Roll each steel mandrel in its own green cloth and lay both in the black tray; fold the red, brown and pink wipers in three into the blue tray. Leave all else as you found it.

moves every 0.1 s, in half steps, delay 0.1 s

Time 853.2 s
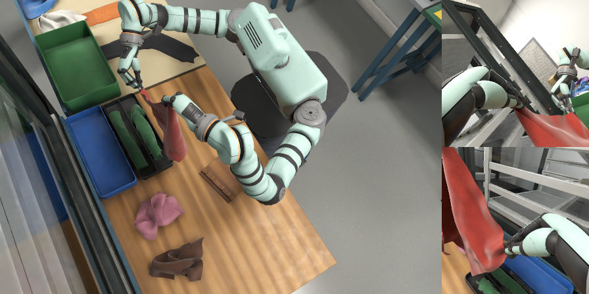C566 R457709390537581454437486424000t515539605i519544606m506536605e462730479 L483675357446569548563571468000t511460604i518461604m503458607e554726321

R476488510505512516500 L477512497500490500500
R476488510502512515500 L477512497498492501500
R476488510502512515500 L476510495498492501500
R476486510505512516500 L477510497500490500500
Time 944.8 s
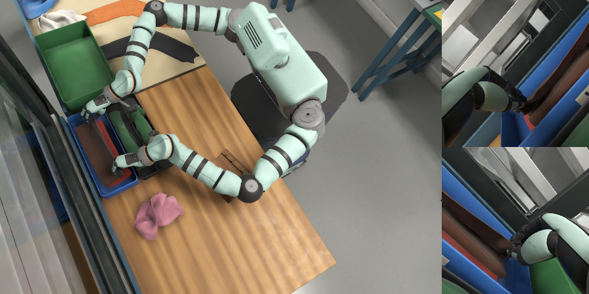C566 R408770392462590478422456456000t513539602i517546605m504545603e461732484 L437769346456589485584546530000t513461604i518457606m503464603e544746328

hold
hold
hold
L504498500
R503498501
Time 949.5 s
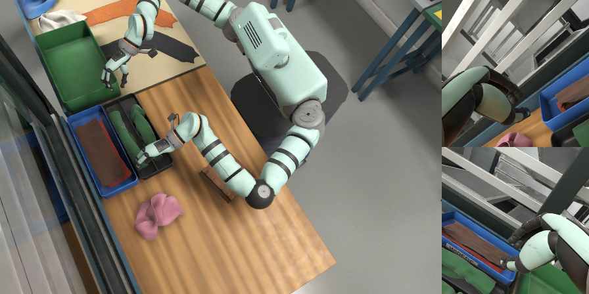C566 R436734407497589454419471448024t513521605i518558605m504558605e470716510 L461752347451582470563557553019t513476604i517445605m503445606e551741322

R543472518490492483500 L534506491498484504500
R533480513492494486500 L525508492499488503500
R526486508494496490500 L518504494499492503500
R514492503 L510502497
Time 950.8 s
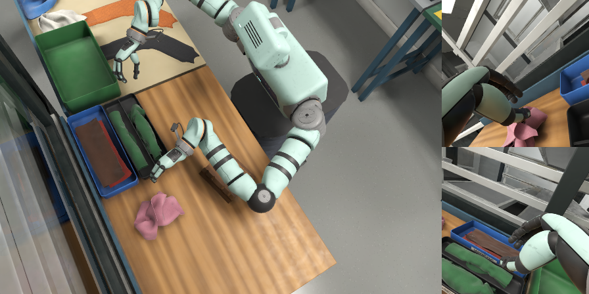C566 R446729410511584448419477446025t513521605i518558605m504558605e473715518 L471762337456577454541563566020t513477604i517444605m503445606e554751321

L514516485494486506500e502518503
L506502499e498504504
Le497500502
hold
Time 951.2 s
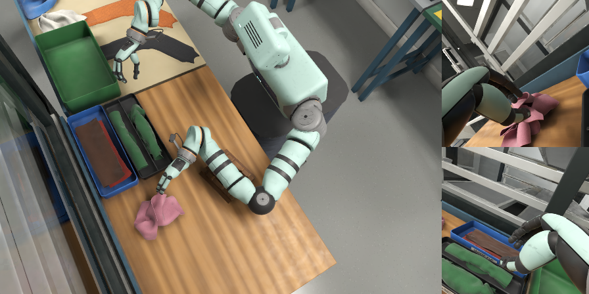C566 R446729410511584448419477446025t513521605i518558605m504558605e474715518 L475767332458573446528567569020t513477604i517444605m503445606e555756321

hold
L501498497
L501498495
L499500491
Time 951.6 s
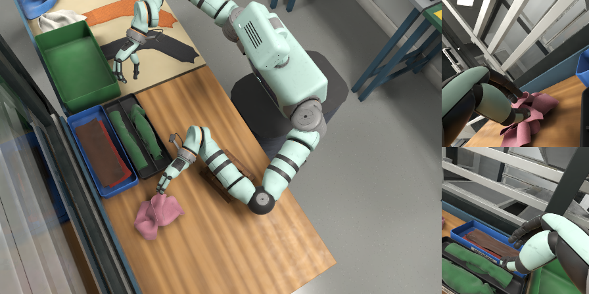C566 R445729410511585448419477446025t513521605i518558605m504558605e473715518 L474767331459573445528567569020t513477604i517444605m503445606e555756321

L497500488501502497500
L498500485
L499500482500500500500
L500500481
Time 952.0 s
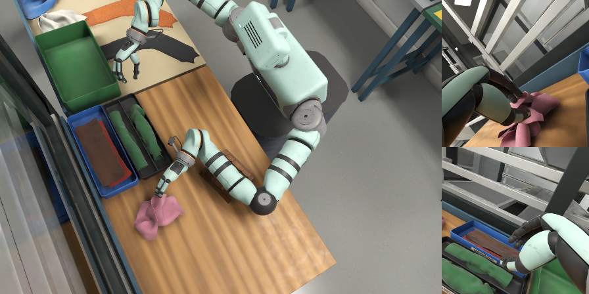C566 R445729410511584448419477446025t513521605i518558605m504558605e473715518 L473768329459574446529567569020t513477604i517444605m503445606e556754320

L500498481
L501496483
L502498485
L503498489
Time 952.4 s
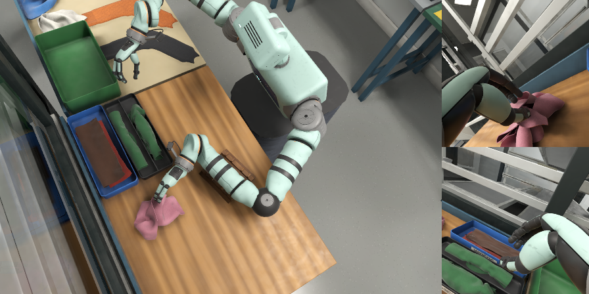C566 R446729410511585448419477446025t513521605i518558605m504558605e473715518 L473768324459573446529567569020t513477604i517444605m503445606e557752318

L505496492
hold
hold
hold
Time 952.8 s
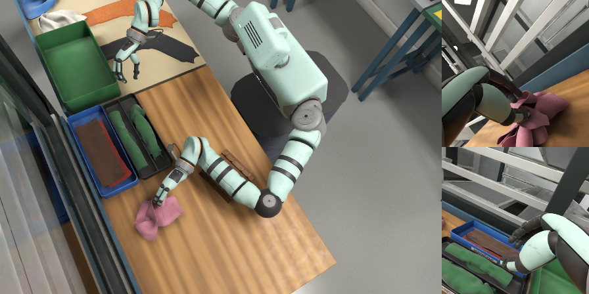C566 R446729410511585448419477446025t513521605i518558605m504558605e473715518 L473768322459573446529567569020t513477604i517444605m503445606e559752318

L501498502t500499500i500501500m500501500
L502500503t501491498i500506499m500504499
L505500504t502483495i500511497m500507498
L505500504t502479493i500513496m500508497
Li500510496m500506497
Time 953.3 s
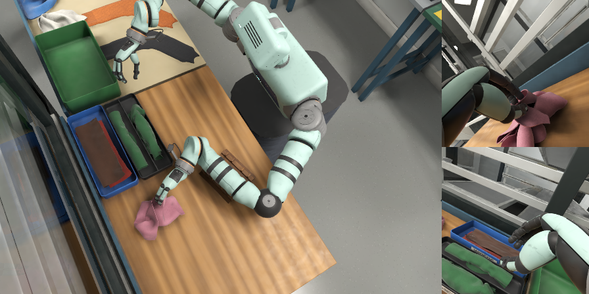C566 R446729410511585448419477446025t513521605i518558605m504558605e473715518 L473769323459573446529567569002t514466602i518452603m503450604e558752318

L504498502m500504498
Lt501489496i499509497m500503500
Lm500502500
Lt501489495i499510496m500503500
Lt501488495i499511496
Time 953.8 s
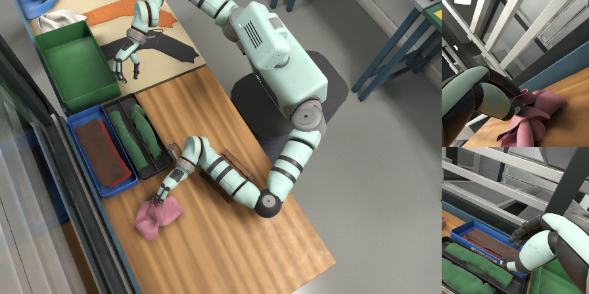C566 R446729410511585448419477446025t513521605i518558605m504558605e473715518 L473769323459573446529567569000t514463602i518452604m503456603e559753318

Li499512496
Lt501487494m500503499
Li499512495
Lt501486494i499512495m501503499
hold
L503494501i500513495
L503486501500502500500m500504499
L503474501t502485493
L504462500502504499500m500504498e501472495
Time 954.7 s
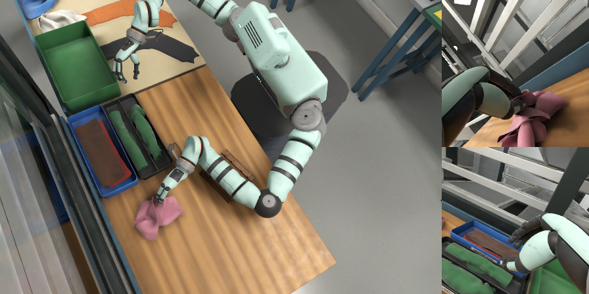C566 R445729410511585448419477446025t513521605i518558605m504558605e473715518 L473768323459573446529567568000t514463602i518453605m504457604e559752318

L503452498501506497500m500504498
L503444498501508497500
L503440501501508497500
L504440500499508498500i498513495
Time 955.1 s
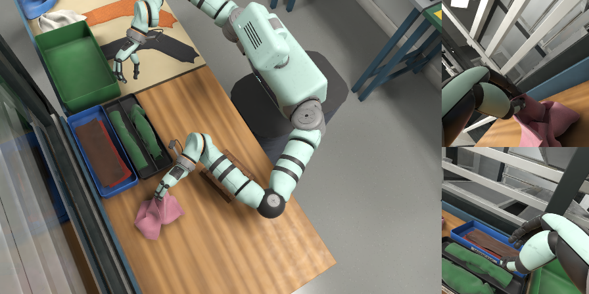C566 R445729410511585448419477446025t513521605i518558605m504558605e473715517 L474759323458574448533566568000t514463602i519454605m504458604e560746316

L503440501499510498500e510462497
L504440502501510497500
L507438503501510497500t501484493i498513494
L508440505499510498500m500504498
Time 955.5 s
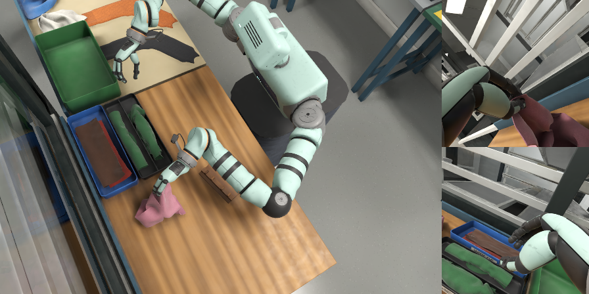C566 R446729410511584448419477446025t513521605i518558605m504558605e474715518 L474746323456575451539565565000t514463603i518454605m504458604e562738315

L506440506498510497500
L508440505498510497500
L509438507499510498500e507470500
L510440508499510498500e507466503
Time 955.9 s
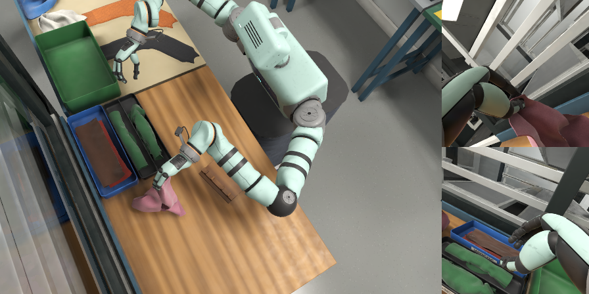C566 R445729410511585448419477446025t513521605i518558605m504558605e473715518 L475734324454576454546565561000t512463603i516453605m503458604e565732315

L510442508498508497500e504474502
L509442511498508497500e500476504
L510444513498508497500
R503496501 L510440517498508497500
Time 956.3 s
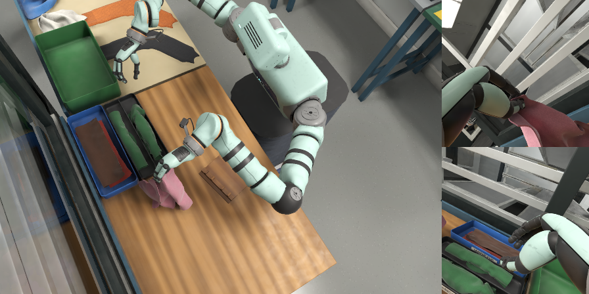C566 R446729410511585448419477446025t513521605i518558605m504558605e473715517 L476722326453577456551564557000t512463603i516453605m503458604e566725315

L512442521498508497500
L512444523498508497500
L513446525498508497500
L514446527496508498500
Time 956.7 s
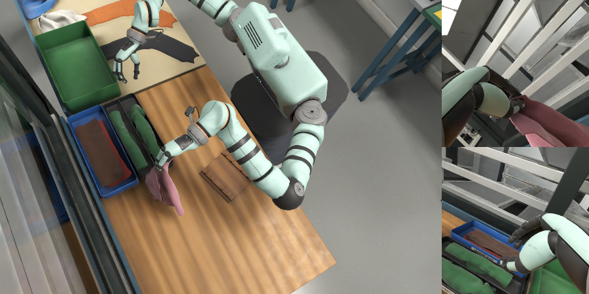C566 R446729410511585448419477446025t513521605i518558605m504558605e473715518 L478710330453577458557563553000t512463603i516453605m503458604e566719317

L513446530496508498500
L513448530498508497500
L513450530498506497500
L514452531498506497500
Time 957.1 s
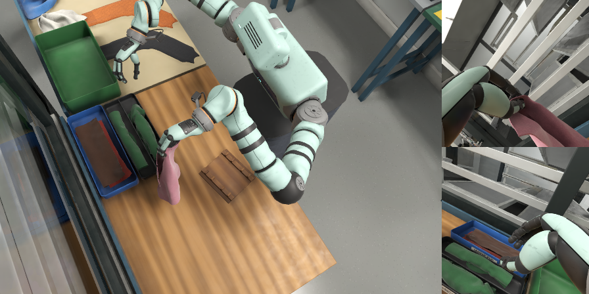C566 R446729410511585448419477446025t513521605i518558605m504558605e473715518 L480699336452578459561563548000t512463603i516454605m503458604e564713319

L513454534499508498500
L513454534497506499500
L514456538497506499500
L513456541499506498500
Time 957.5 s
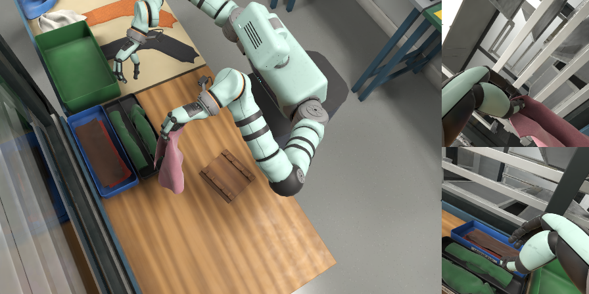C566 R446729410511585448419477446025t513521605i518558605m504558605e473715518 L483689343452578460565562544000t512462603i516454605m503458604e562707323

L512458540499506498500
L513464537499506498500
L511472531499504498500
L510478524500504500500
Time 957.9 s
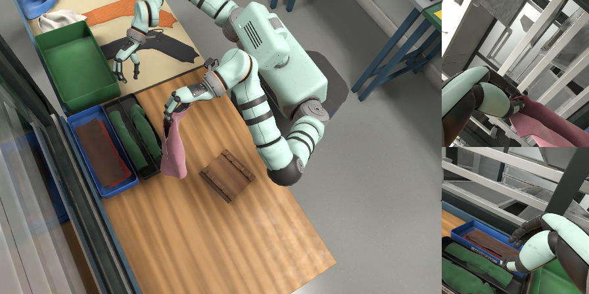C566 R446729410511584448419477446025t513521605i518558605m504558605e473715518 L485681352451578461568562540000t512462603i516454605m503458604e560701328

L506486515
hold
L503496501
hold
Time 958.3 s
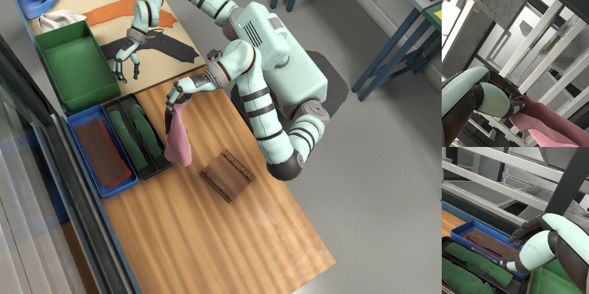C566 R446729410511584448419477446025t513521605i518558605m504558605e473715518 L486678355451578462568562539000t512462603i516454605m503458604e560698330

hold
hold
hold
hold
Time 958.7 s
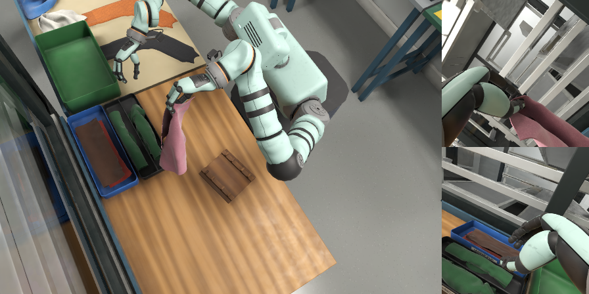C566 R446729410511585448419477446025t513521605i518558605m504558605e473715518 L486678355451578462568562539000t512462603i516454605m503458604e560698330

hold
hold
hold
hold
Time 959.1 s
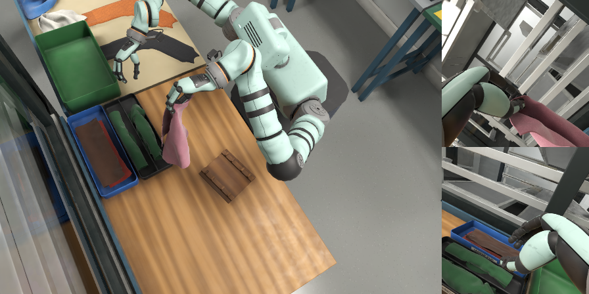C566 R446729410511585448419477446025t513521605i518558605m504558605e473715518 L486678355451578462568562539000t512462603i516454605m503458604e560698330

hold
hold
hold
hold
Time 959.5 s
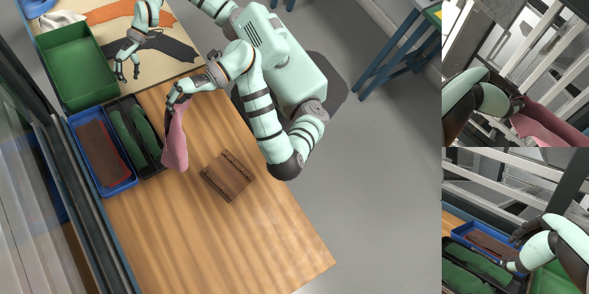C566 R446729410511585448419477446025t513521605i518558605m504558605e473715518 L486678355451578462568562539000t512462603i516454605m503458604e560698330

hold
hold
hold
hold
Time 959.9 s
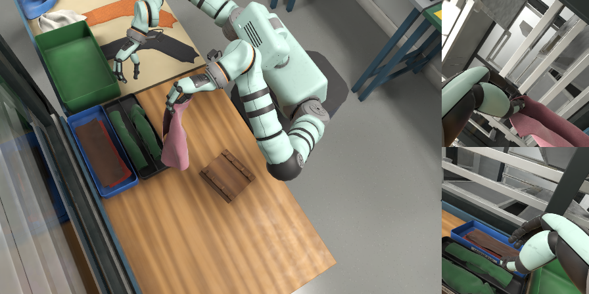C566 R446729410511585448419477446025t513521605i518558605m504558605e473715518 L486678355451578462568562539000t512462603i516454605m503458604e560698330

hold
hold
hold
hold
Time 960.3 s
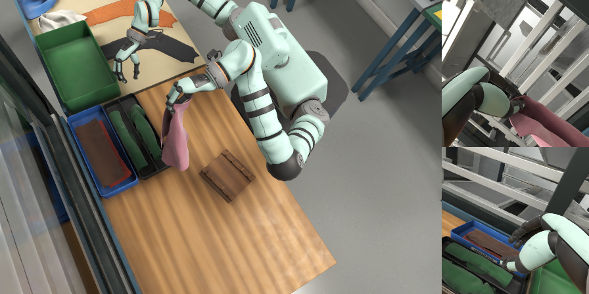C566 R446729410511585448419477446025t513521605i518558605m504558605e473715518 L486678355451578462568562539000t512462603i516454605m503458604e560698330

hold
hold
hold
hold
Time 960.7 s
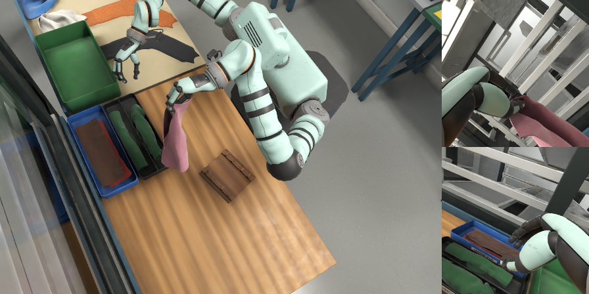C566 R446729410511585448419477446025t513521605i518558605m504558605e473715518 L486678355451578462568562539000t512462603i516454605m503458604e560698330

hold
hold
hold
hold
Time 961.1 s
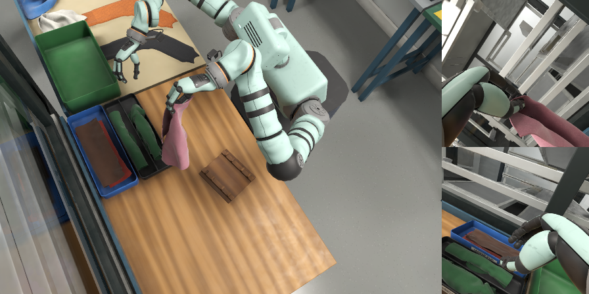C566 R446729410511585448419477446025t513521605i518558605m504558605e473715518 L486678355451578462568562539000t512462603i516454605m503458604e560698330

hold
hold
hold
hold
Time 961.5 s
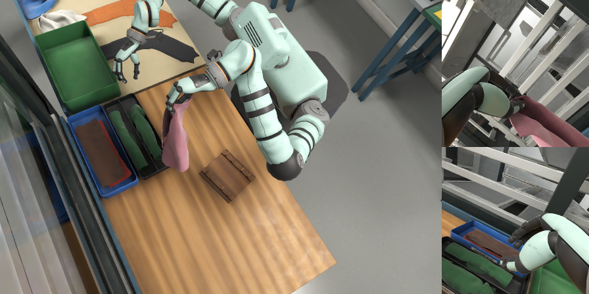C566 R446729410511585448419477446025t513521605i518558605m504558605e473715518 L486678355451578462568562539000t512462603i516454605m503458604e560698330

hold
hold
hold
hold
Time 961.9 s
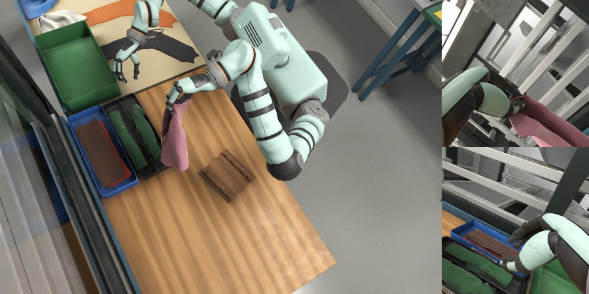C566 R446729410511585448419477446025t513521605i518558605m504558605e473715518 L486678355451578462568562539000t512462603i516454605m503458604e560698330

hold
hold
hold
hold
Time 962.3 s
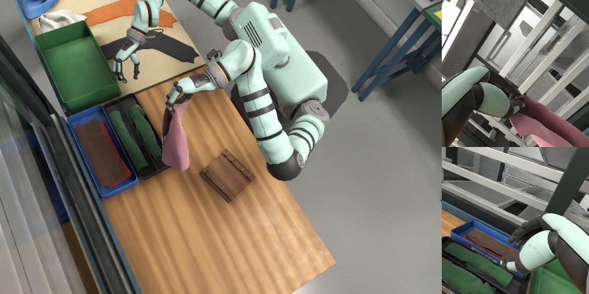C566 R446729410511585448419477446025t513521605i518558605m504558605e473715518 L486678355451578462568562539000t512462603i516454605m503458604e560698330

hold
hold
hold
R503494501499498498500m500501500 L507496503500504500500
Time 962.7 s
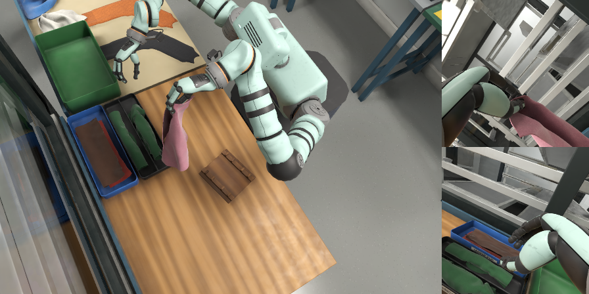C566 R446729410511585448419477446025t513521605i518558605m504558605e473715518 L486678355451578462568562539000t512462603i516454605m503458604e560698330

R503492501498498497500t500499500i500501500 L508494505500508500500
R503490501497496495500 L509494507500512500500
R503488501496496493500 L511492510500514500500
R503486501496494493500 L512490512500518500500t503484493
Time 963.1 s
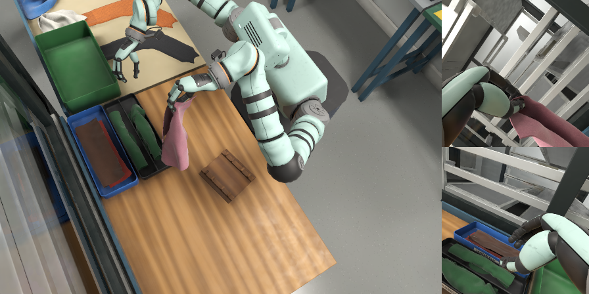C566 R446728410515583447420479444026t512520604i518559605m504559605e473715518 L486677357448578466571562534000t512462603i516454605m503458604e560699329

R504484502497492490500t500499500 L511490514500522500500
R505484501497494490500 L511492514500524500500
R505484501495494491500i500501500m500501500 L513492513500522500500i500514494
R504482502495494491500 L513490513500522500500m501505498
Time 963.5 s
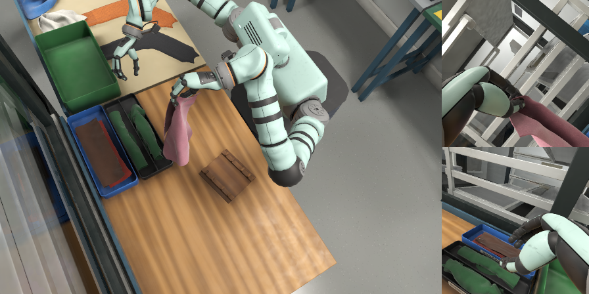C566 R446725411523580445421482441027t512519604i518559605m504559605e473716518 L488676360444578474576562522000t513462603i516453605m503458604e561702327

R504482502495492491500 L511488514500522500500t503484492
R505484501495492491500 L510490513500522500500
R504484502495494491500t500499500 L508492514500524500500
R505484501495494491500 L509490515500524500500
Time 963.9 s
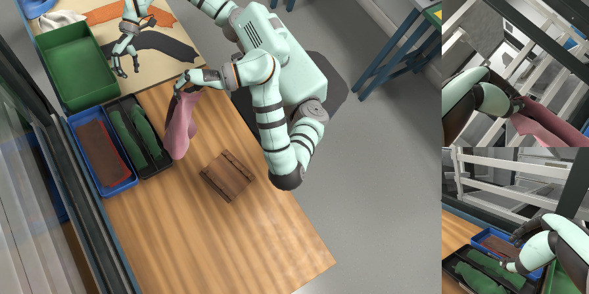C566 R447722411531576443423485438028t512519604i518560606m504560605e473716518 L490674363440578484578562509000t512462603i515453605m504458604e562704325

R505484501495494491500i500501500m500501500 L509490515500522500500
R507484503497494490500 L509490515500522500500
R505484504497492490500t500499500 L508490514500522500500
R505484501495492491500 L508490514500522500500
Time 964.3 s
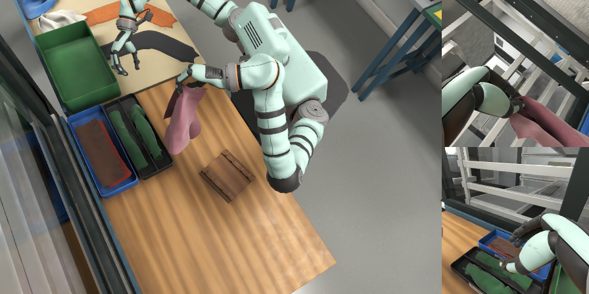C566 R448719412539572443425489435030t512518604i518561606m504561605e473717517 L491673367438579494579561495000t512462603i515453605m504458604e561706324

R505484501495494491500 L506492515501524502500
R508486502495494491500 L507492517503524501500
R508484502495494491500t501499500i500501500m500501500 L507490517500522500500i502515494
R508484502495494491500 L507490517500522500500
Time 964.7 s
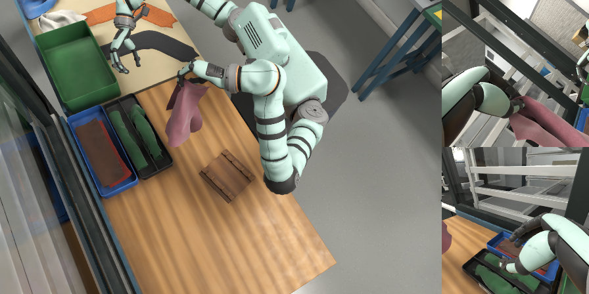C566 R449716412547567442428491431031t512518604i518561606m504561605e472717517 L492671370438578506577562482000t513462603i515453605m504458604e559709324

R510484501497494490500 L506490515500522500500
R509484499497494490500t500499500 L505490516500524500500
R509484499495492491500 L505490516500524500500
R512486500495492491500 L505492516500522500500
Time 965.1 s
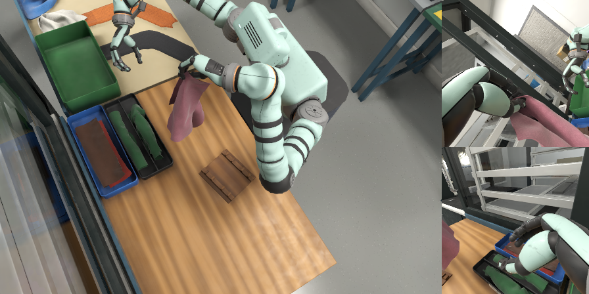C566 R451713412554562443431494428032t513517604i518562606m504562605e472718516 L493670374440579516572561468000t514462603i520455605m504458604e557710325

R512486500495494491500i500501500m500501500 L506492518500522500500
R510486501495494491500e499496494 L505490516500522500500
R510484501495494491500t500499500e499496494 L505490516501522502500
R512484500495494491500e492510491 L504492514501522502500
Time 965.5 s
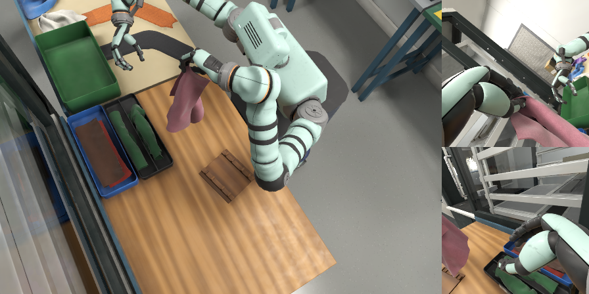C566 R453710412561555443434495425034t513517604i518563606m504563605e471718515 L493668378444579526566561457000t514462603i520455605m504458604e554711327

R512488500497494490500 L504492514500522500500
R512488500497494490500 L504492514500524500500
R513488499495492491500 L505492516500524500500
R515486498495492491500e486518485 L502492515500522500500
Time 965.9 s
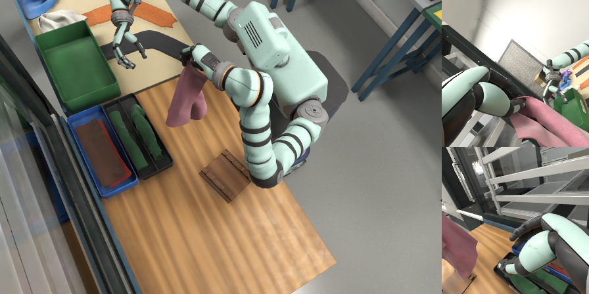C566 R455708412567549445438497422034t513516604i518563606m504563605e471719515 L494667381449578535557562446000t514462603i520456605m504458604e550712329

R515486498495494491500e489520486 L502492515500522500500
R513488499495494491500e492514491 L502492515500522500500
R516488500495492491500m500501500e492512486 L503492517500522500500
R518486499495492491500e490520487 L505490516501522502500
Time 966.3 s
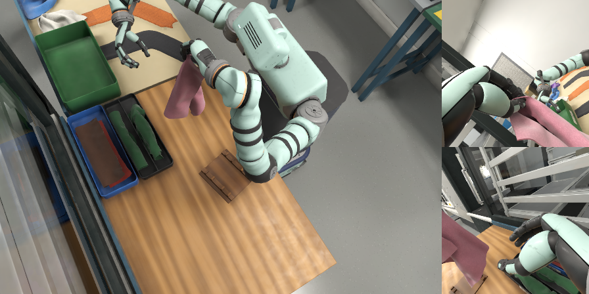C566 R458705412573542447442498419034t513516604i518563606m504563605e469722513 L494666385456579543547561437000t514462603i520456605m504458604e546712333

R517488497496494489500e490522487 L504492514503522501500
R516490495496494489500e489524486 L501494513502522499500
R517488497495492491500e489518481 L501492513500522500500
R518490499496494493500e490520483 L502492515498520501500
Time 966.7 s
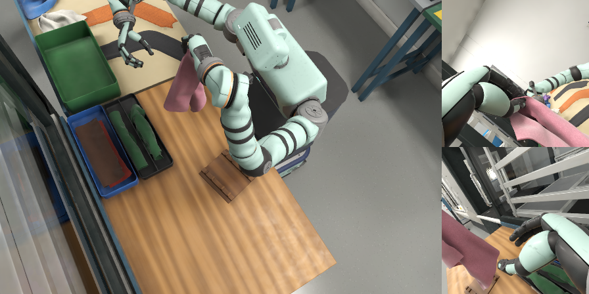C566 R461703411579535449446500416035t513516604i518563606m504564606e468725511 L494665388464578551536562430000t514462603i520456605m504458604e542711337

R515490498496494493500e492520486 L503492512500518500500
R512492497496496493500e492516486 L502496508500514500500
R508494498e494512490 L502498503500508500500
R506494499499498498500 L504496502500504500500
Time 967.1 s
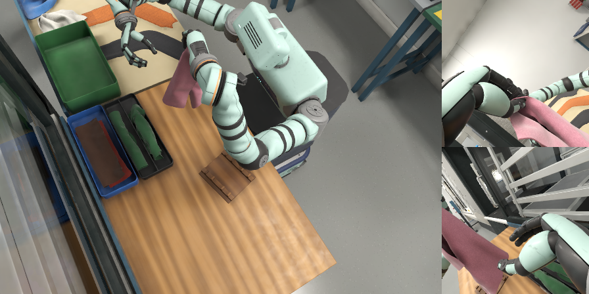C566 R463702411582529451449500414035t513516604i518563606m504564606e466729509 L494664391470579554527561426000t514462603i520456605m504458604e540710341

R506496499
hold
hold
hold
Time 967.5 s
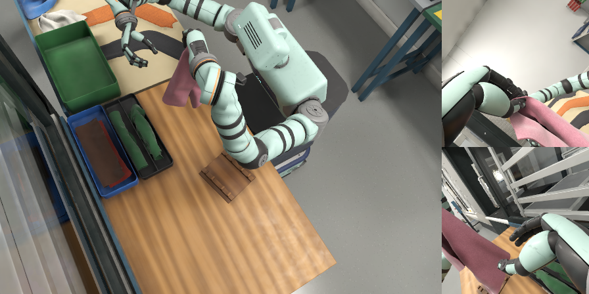C566 R464701411583529452450500414035t513516604i518563606m504564606e466729509 L494664391471579555527561426000t514462603i520456605m504458604e539709341

hold
hold
hold
R504498500
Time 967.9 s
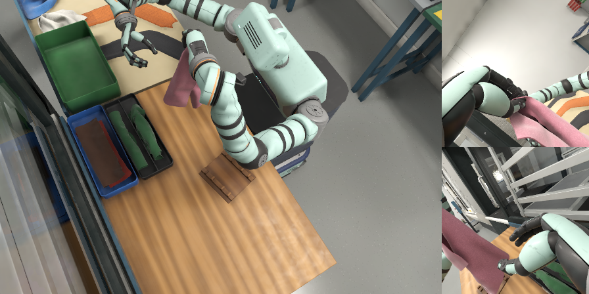C566 R464701411583529452450500414035t513516604i518563606m504564606e466729509 L494664391471579555527561426000t514462603i520456605m504458604e539709341

hold
hold
hold
hold
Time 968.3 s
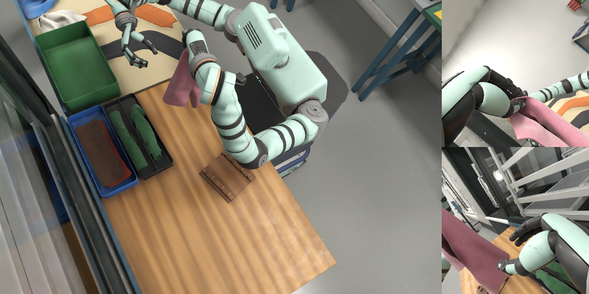C566 R464702411583529452450500414035t513516604i518563606m504564606e466729509 L494664391471579555527561426000t514462603i520456605m504458604e540709341

hold
hold
hold
hold
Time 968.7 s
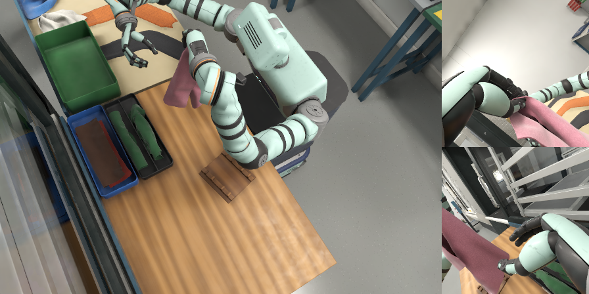C566 R464702411583529452450500414035t513516604i518563606m504564606e466729509 L494664391471579555527561426000t514462603i520456605m504458604e540709341

hold
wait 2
R508494498i500499500m500499500
R513490499t500502500i500498500m500497500
R521488499t500506499i500496499m500498499e496504489
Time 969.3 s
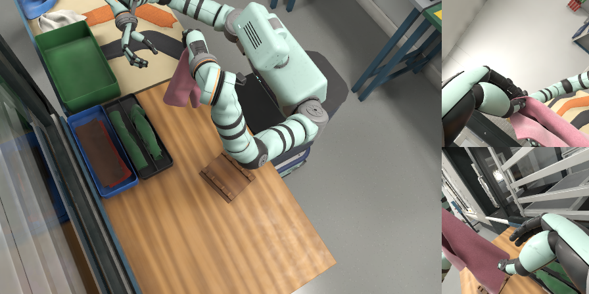C566 R464701410583529452450500414035t513516604i518563606m504564606e466729509 L494664391471579555527561426000t514462603i520456605m504458604e540709341

R527486498t500502500i500497500m500498500e495508487
R530486496t500502500i500497500m500498500e495506487
R534488494t501508499i500494499m500496499e494510485
R534488494t500500501i500499500m500499500e494514485
